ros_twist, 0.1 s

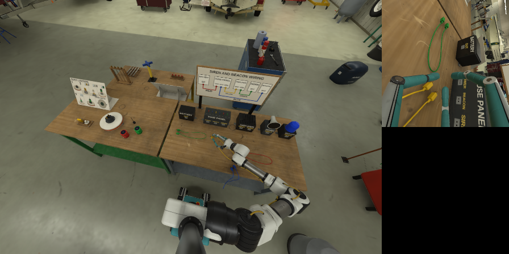R 611 -73 114, 52 69 -50, 81 -20 55, 28, tips 0 -21 200, 18 10 200, -18 10 200. Base. Camera 43 6 1123, 52 12 -84, 22 -97 -1

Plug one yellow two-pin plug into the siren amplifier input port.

twist: {linear: {x: 0.058, y: -0.124, z: -0.117}, angular: {x: 0.23, y: 0.25, z: -0.56}}
gripper: {position: 0.028}
thumb: {thumb_x: 0.000, thumb_y: 0.000, thumb_z: 0.000}
index: {index_x: 0.000, index_y: 0.000, index_z: 0.000}
middle: {middle_x: 0.000, middle_y: 0.000, middle_z: 0.000}
cmd_vel: {linear: {x: 0.000, y: 0.000}, angular: {z: 0.00}}
